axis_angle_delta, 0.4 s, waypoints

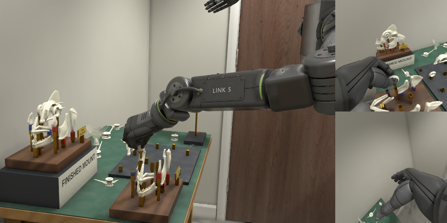R 427 -404 497, 72 45 -53, 47 -88 -11, 81, tips 13 -10 103, 18 89 104, 3 90 105, -11 90 102, -24 88 86. L 523 281 141, 12 -48 -87, -99 -13 -6, 0, tips 13 -36 104, 19 -45 105, 6 -48 105, -8 -35 50, -18 -34 45. Base. Camera 306 1133 424, 17 -96 -22, -98 -19 3

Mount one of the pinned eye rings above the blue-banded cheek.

right position: 0.0 -0.1 0.0; rotation: 0.17 -0.97 -0.14 0.1
left position: -0.1 0.0 -1.2; rotation: 0.21 -0.97 0.15 1.5; thumb: 0.1 -0.5 -0.1; index: 0.0 0.2 -0.1; middle: 0.0 0.3 -0.1; ring: 0.0 0.0 0.0; little: 0.0 0.0 0.0
base: 0.0 0.0 0.0
